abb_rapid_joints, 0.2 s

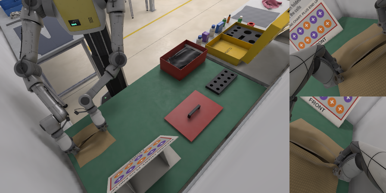R joints 52 25 -77 50 61 -24 14, 770 -154 836, 1 0 -100, 85 52 1, 1, tips 17 43 132, 25 59 135, 6 60 134, -11 46 60. L joints 36 -1 -54 54 -13 -75 95, 669 11 837, 6 3 -100, -85 -52 -7, 1, tips 15 -31 134, 24 -48 134, 6 -48 134, -11 -46 61. Torso joints 918. Base. Camera 1139 336 1727, -61 -2 -79, 12 99 -11
T_ROB_R: MoveAbsJ [52.4,25.0,-76.7,50.1,60.8,-23.7,13.5], vmax, fine, tool0;
T_ROB_R: g_MoveTo 0.7;
T_ROB_R: Set_thumb [17.4,42.7,132.3];
T_ROB_R: Set_index [24.7,59.4,134.7];
T_ROB_R: Set_middle [6.5,59.8,133.9];
T_ROB_R: Set_ring [-10.8,46.4,59.9];
T_ROB_L: MoveAbsJ [35.8,-1.3,-54.3,53.6,-13.1,-75.0,95.4], vmax, fine, tool0;
T_ROB_L: g_MoveTo 0.6;
T_ROB_L: Set_thumb [15.4,-31.3,133.9];
T_ROB_L: Set_index [24.1,-47.9,133.5];
T_ROB_L: Set_middle [6.4,-48.3,133.7];
T_ROB_L: Set_ring [-10.7,-46.0,60.6];
Set_torso [918.4];
Set_base [0.0,0.0,0.0];

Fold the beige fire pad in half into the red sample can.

T_ROB_R: MoveAbsJ [52.4,24.9,-76.7,49.9,61.1,-23.7,13.3], vmax, fine, tool0;
T_ROB_R: g_MoveTo 0.0;
T_ROB_R: Set_thumb [17.4,50.8,129.2];
T_ROB_R: Set_index [23.8,54.0,132.8];
T_ROB_R: Set_middle [6.2,55.3,132.1];
T_ROB_R: Set_ring [-10.8,46.5,59.8];
T_ROB_L: MoveAbsJ [35.8,-1.2,-54.3,53.7,-13.2,-75.1,95.5], vmax, fine, tool0;
T_ROB_L: g_MoveTo 0.0;
T_ROB_L: Set_thumb [16.3,-44.6,130.7];
T_ROB_L: Set_index [22.8,-44.6,132.5];
T_ROB_L: Set_middle [6.0,-43.9,131.2];
T_ROB_L: Set_ring [-10.7,-46.7,60.5];
